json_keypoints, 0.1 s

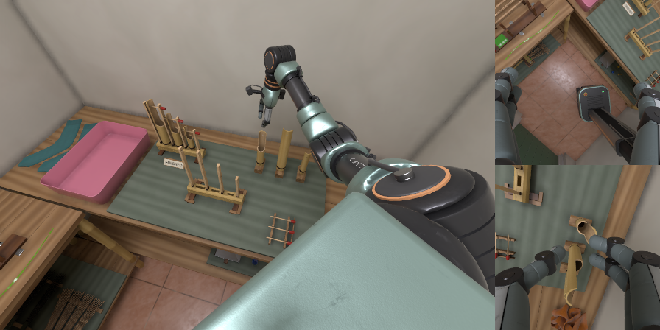R 583 -489 335, 12 7 -99, 80 -60 5, 26, tips 0 -22 145, 12 21 146, -12 21 146. L 387 397 721, 39 -19 -90, -16 -98 14, 126, tips 0 75 145, 12 -74 147, -12 -74 147. Base. Head -38 52. Camera 113 -46 877, 49 -38 -79, -61 -79 0
{"right": {"points": [568.7, -497.9, 453.3, 565.0, -475.2, 333.3, 601.6, -502.7, 335.8], "thumb": [0.0, -22.0, 145.4], "index": [11.5, 20.9, 146.4], "middle": [-11.5, 20.9, 146.4]}, "left": {"points": [339.7, 420.1, 828.7, 374.7, 325.8, 730.6, 398.3, 468.6, 710.6], "thumb": [0.0, 75.2, 145.4], "index": [11.5, -74.1, 146.5], "middle": [-11.5, -74.1, 146.5]}, "base": [0.0, 0.0, 0.000], "head": [-0.660, 0.901]}

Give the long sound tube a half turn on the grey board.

{"right": {"points": [542.0, -517.2, 445.9, 537.5, -499.6, 325.1, 570.6, -531.4, 328.0], "thumb": [0.0, -22.1, 145.0], "index": [11.5, 21.2, 146.3], "middle": [-11.5, 21.2, 146.3]}, "left": {"points": [340.0, 420.4, 828.5, 375.1, 326.1, 730.4, 398.6, 468.9, 710.4]}, "base": [-0.2, -0.1, 0.000]}
